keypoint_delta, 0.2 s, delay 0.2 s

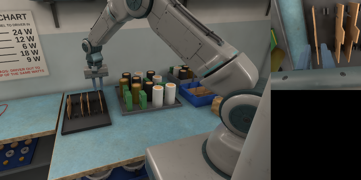R -201 363 746, -3 99 10, -96 0 -29, 20. Base. Camera 486, -1 45 89, 100 3 0

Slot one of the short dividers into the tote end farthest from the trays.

R501540499 B500500500
